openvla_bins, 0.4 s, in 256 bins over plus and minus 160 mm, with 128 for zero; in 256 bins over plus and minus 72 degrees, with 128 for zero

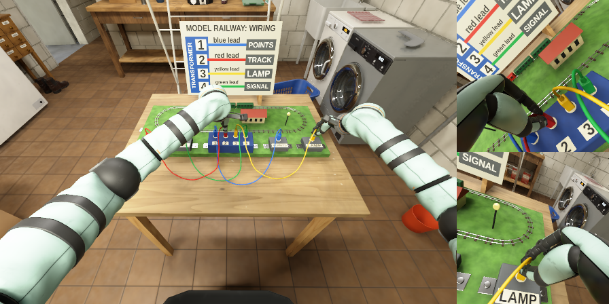R 324 -69 686, -35 51 79, 36 -70 61, 0, tips 14 35 103, 19 46 105, 6 37 55. L -11 -86 676, 7 65 75, 0 75 -66, 0, tips 13 -30 104, 14 -44 105, 5 -37 58. Base. Head 0 40. Camera 550, 0 -66 -75

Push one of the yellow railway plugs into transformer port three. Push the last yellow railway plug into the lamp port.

127 129 129 128 128 128 1 128 130 127 129 126 127 128 128 126 128 129 130 128 128 128 0 129 125 126 129 132 126 128 128 126 128 128 128 128 128
